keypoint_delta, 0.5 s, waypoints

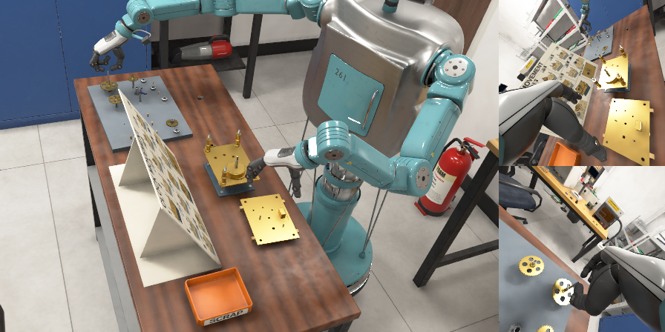R -344 950 1404, -4 100 -2, -92 -5 -39, 7, tips 18 31 107, 18 63 108, 6 43 74. L 167 860 865, 0 100 0, 92 0 -39, 96, tips 15 12 123, 21 -106 124, 4 -106 125. Base. Camera 1892, 8 68 73, 99 -12 0

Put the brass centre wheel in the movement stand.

R499518499505500502497499498t500500500i499500499m500500501 L500500500500500501500500501 B500500500
